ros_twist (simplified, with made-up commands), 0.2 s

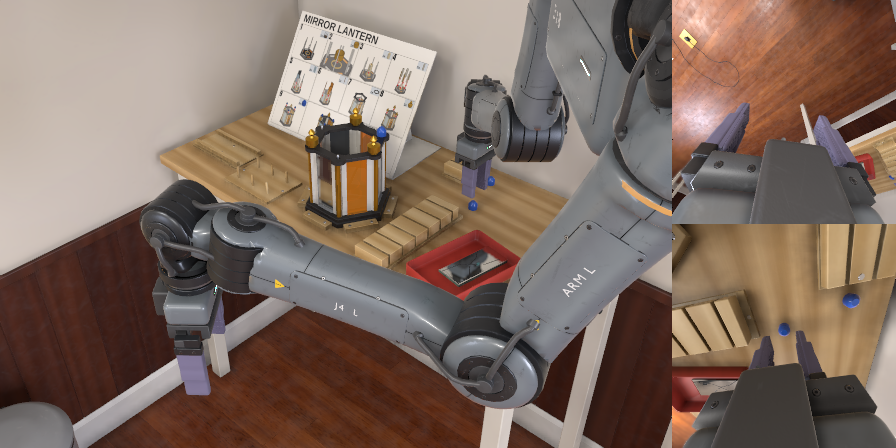R 75 -622 56, 0 0 -100, -67 -75 0, 34. L 496 63 247, 0 0 -100, 0 -100 0, 94. Base. Camera 281 712 917, 6 -81 -58, -100 -5 -3

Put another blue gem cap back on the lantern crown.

right_twist: {linear: {x: -0.006, y: 0.003, z: -0.059}, angular: {x: 0.00, y: 0.00, z: 0.00}}
right_gripper: {position: 0.034}
left_twist: {linear: {x: 0.000, y: 0.000, z: 0.000}, angular: {x: 0.00, y: 0.00, z: 0.00}}
left_gripper: {position: 0.094}
cmd_vel: {linear: {x: 0.000, y: 0.000}, angular: {z: 0.00}}
